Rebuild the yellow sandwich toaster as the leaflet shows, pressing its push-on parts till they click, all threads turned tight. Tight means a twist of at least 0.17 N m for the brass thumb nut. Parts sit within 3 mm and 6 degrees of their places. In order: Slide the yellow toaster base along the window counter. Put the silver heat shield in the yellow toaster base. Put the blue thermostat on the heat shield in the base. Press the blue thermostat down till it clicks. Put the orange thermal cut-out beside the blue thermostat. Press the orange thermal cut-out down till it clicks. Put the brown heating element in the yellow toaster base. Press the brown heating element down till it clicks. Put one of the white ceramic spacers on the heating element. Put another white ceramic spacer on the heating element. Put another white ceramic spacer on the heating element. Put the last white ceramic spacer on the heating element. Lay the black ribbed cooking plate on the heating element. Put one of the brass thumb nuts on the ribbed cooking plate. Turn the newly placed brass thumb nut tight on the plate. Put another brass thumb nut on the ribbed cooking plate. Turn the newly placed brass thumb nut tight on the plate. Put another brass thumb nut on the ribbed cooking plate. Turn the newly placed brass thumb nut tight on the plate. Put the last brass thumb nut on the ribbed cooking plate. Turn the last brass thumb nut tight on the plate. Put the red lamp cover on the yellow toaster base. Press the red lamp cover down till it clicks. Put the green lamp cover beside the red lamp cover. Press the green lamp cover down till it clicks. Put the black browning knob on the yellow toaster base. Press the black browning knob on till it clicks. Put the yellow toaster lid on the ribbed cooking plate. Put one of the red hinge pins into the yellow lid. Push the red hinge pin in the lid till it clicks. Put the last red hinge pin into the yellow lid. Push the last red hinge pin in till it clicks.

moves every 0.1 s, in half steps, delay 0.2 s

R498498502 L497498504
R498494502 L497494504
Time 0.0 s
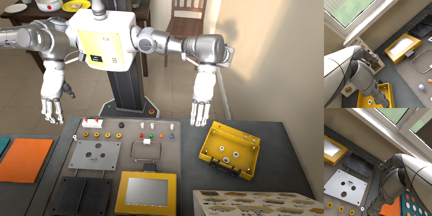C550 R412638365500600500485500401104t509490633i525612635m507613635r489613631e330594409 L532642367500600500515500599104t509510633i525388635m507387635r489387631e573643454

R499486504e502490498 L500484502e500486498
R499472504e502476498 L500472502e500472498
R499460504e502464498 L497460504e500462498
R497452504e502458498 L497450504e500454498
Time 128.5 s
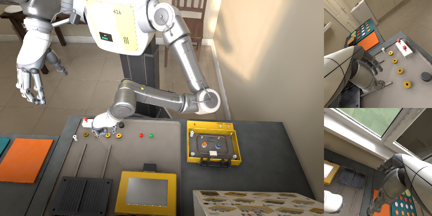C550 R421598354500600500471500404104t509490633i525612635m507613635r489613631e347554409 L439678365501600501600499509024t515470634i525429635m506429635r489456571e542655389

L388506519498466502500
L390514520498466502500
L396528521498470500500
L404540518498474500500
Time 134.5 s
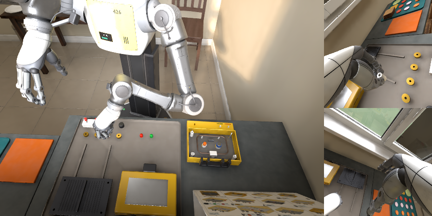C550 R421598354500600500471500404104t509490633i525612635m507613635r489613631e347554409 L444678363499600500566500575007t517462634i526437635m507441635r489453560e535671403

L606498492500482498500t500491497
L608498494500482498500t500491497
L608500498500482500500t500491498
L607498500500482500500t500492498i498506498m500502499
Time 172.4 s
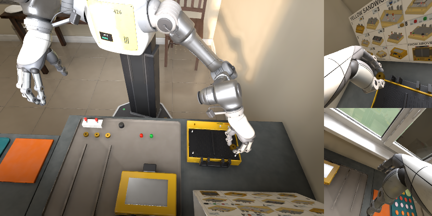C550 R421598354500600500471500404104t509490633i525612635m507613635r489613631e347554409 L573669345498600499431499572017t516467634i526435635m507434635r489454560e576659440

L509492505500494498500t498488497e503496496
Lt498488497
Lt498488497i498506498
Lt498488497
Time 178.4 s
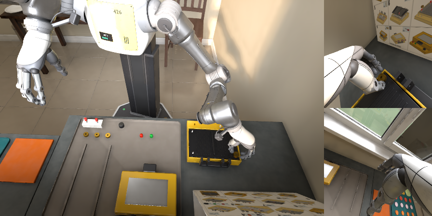C550 R421599354500600500471500404104t509490633i525612635m507613635r489613631e347554409 L581689348499600499405500531027t515471634i526428636m507428635r489456569e570666440

L498500500502462498500e607370464
L503502507502462500500t500499500i500501500m500501500e599358460
L503502509502470500500t501496500i500505500m500504500e556400466
L499504506t501495500i500506500m500505500e523448479
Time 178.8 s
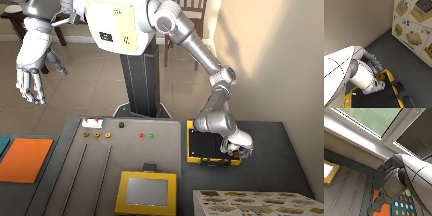C550 R421598354500600500471500404104t509490633i525612635m507613635r489613631e347554409 L580690347501600499400501498027t515471634i526428636m507428635r489456571e577655431

L498504502t501495500i500506500m500505500e511474492
L500500502t500501500i500506500m500505500e509482493
L500498502500500502500i500501500m500505500e507484493
Lt501495499i499503499m500501499e505484493
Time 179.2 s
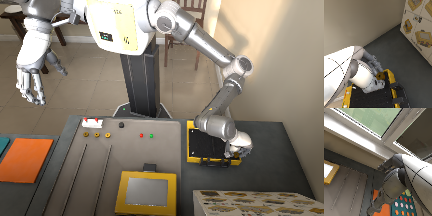C550 R421599354500600500471500404104t509490633i525612635m507613635r489613631e346554409 L580691348501600500401501485019t515468635i526433636m507433636r489456571e585640427

L500498502500528500500t501490498i499504498m500501498r500500497e525452510
L500498502500574500500t501491498
L499498504500604502500r500500497
L501498504500614502500t501493498m500501500r500500497
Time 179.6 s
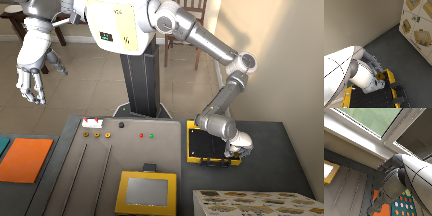C550 R421599354500600500471500404104t509490633i525612635m507613635r489613631e347554409 L580692347501600500400501500017t515468634i526434636m507434635r489456569e591629431

L501498504498616500500m500502500r500500497
L499496504498616500500t501493499r500499497
L499498504500618502500
L502498502500616502500e509400509
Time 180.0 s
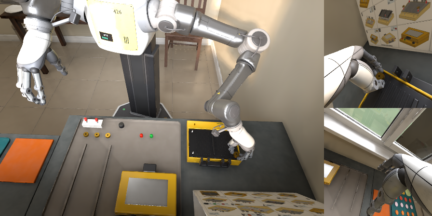C550 R421598354500600500471500404104t509490633i525612635m507613635r489613631e347554409 L580692347501600500425500566017t516467634i526434636m507434635r489456566e598615442

L502496502498606502500
L500498502498592502500
L500498502498582502500t500494498r500500499
L502494502498556502500t500497500i500501500m500501500
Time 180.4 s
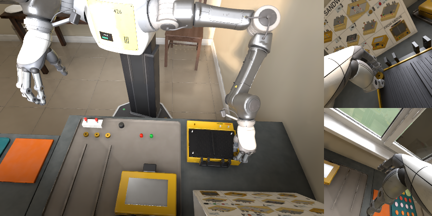C550 R421598354500600500471500404104t509490633i525612635m507613635r489613631e346554409 L580692347500600501499499600017t516467635i526434636m506434635r489455564e600593444

L502490502498524500500t500499500i500499500m500499500r500500501
L500488502500484500500t500499500i500499500r500500501
L499486504500450500500t500500499i500498500e515534547
L501484506500430500500i500498500m500498500
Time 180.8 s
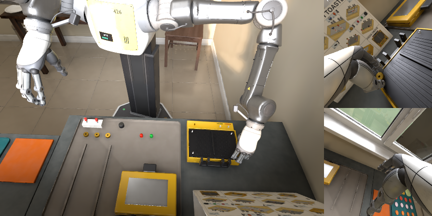C550 R421599354500600500471500404104t509490633i525612635m507613635r489613631e346554409 L580692347500600500539500592018t515468635i526434636m506434635r489455564e597581434

L501486504498414500500t500501500i500497500m500497500
L498492502498400500500t499504500i500495500m500495500e507592531
L496496501500390498500t500503500r500501503
L498498500500386498500r500501505
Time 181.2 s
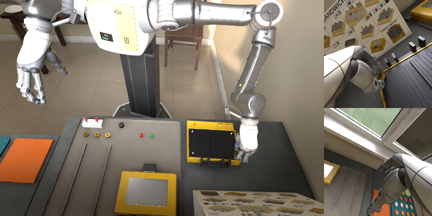C550 R421598354500600500471500404104t509490633i525612635m507613635r489613631e346554409 L581689348500600500492500600021t515469634i526432636m506431635r489455565e600592445

L498498502500384498500i499500500r500501505e478602442
L496498501500386498500t500499500e469596424
L495500503502386498500r500500502e460588415
L494504501502386498500i500501500e453576408
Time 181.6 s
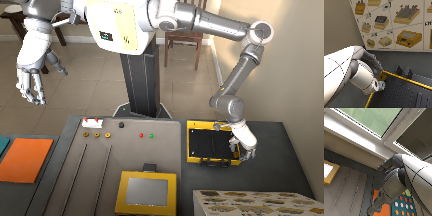C550 R421599354500600500471500404104t509490633i525612635m507613635r489613631e347554409 L581689348499600499414500552028t515471634i526428636m506428635r489457570e597617437

L494508501504416499500t501496500i500504500m500504500e463544426
L496508501504464499500t501495500i500506500m500505500e482516461
L497506504t501495500i500506500m500505500
Lt500501500i500506500m500505500
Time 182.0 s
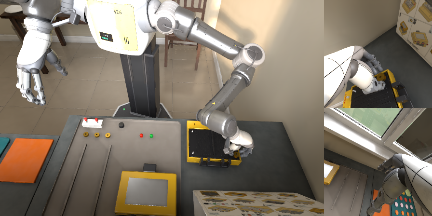C550 R421599354500600500471500404104t509490633i525612635m507613635r489613631e347554409 L580691348500600499401500489025t515470634i526429636m506428635r489456571e591626426

L500498502i500501500m500502500
Lt501494499i499503499m500501499
Lt501491498m500501499r500500497
hold
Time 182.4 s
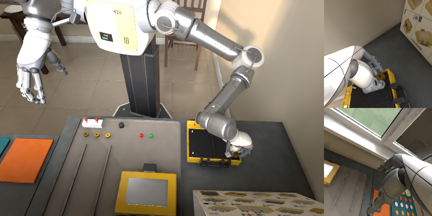C550 R421598354500600500471500404104t509490633i525612635m507613635r489613631e347554409 L580691348500600500401500485020t515470635i526434636m506433636r489456571e590627424

Li500503499r500500497
Lt501494499i500504499m500502499r500500497e492520501
Le482550509
Le476568513
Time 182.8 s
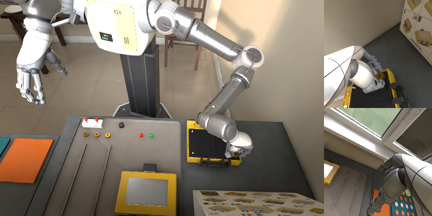C550 R421599354500600500471500404104t509490633i525612635m507613635r489613631e346554409 L580692347500600501401500485018t516467634i526433636m506433635r489456568e590627424

Lt501493498r500499498e470572512
Le467568507
Lt501493498
Lr500499499e488518498
